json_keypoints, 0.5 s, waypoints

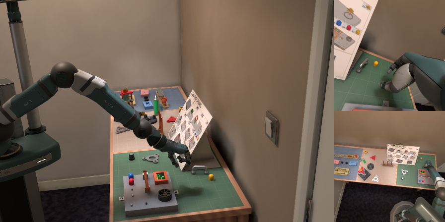R 470 570 104, -2 26 -97, 77 62 15, 18, tips 15 23 124, 16 69 125, 6 44 74. Base. Camera 1480 -304 867, -73 58 -36, 64 77 -4
{"arm": {"points": [472.1, 539.1, 219.6, 455.1, 558.4, 100.8, 484.5, 582.1, 106.6], "thumb": [14.8, 23.3, 123.9], "index": [15.6, 69.3, 125.0], "middle": [6.4, 43.6, 73.7]}, "base": [0.0, 0.0, 0.000]}

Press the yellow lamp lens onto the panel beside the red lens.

{"arm": {"points": [543.1, 593.8, 193.0, 507.1, 648.7, 90.8, 543.4, 660.3, 91.4], "thumb": [14.9, 23.0, 124.0], "index": [15.9, 69.3, 125.0], "middle": [6.3, 43.7, 73.9]}, "base": [-0.1, 0.0, 0.000]}
